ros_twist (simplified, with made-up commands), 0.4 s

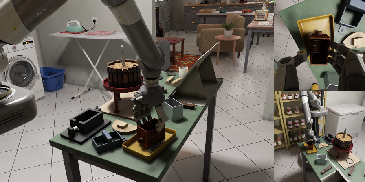R 520 -264 994, 1 3 -100, 25 97 3, 58, tips 0 -41 176, 30 40 178, 0 40 178, -30 40 178. Base. Camera -202 -735 1495, 74 55 -38, 58 -81 -4

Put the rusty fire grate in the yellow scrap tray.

twist: {linear: {x: -0.001, y: -0.001, z: -0.029}, angular: {x: 0.00, y: 0.00, z: 0.00}}
gripper: {position: 0.044}
thumb: {thumb_x: 0.000, thumb_y: -0.049, thumb_z: 0.015}
index: {index_x: 0.000, index_y: 0.024, index_z: 0.007}
middle: {middle_x: 0.000, middle_y: 0.024, middle_z: 0.007}
ring: {ring_x: 0.000, ring_y: 0.024, ring_z: 0.007}
cmd_vel: {linear: {x: 0.000, y: 0.000}, angular: {z: 0.000}}
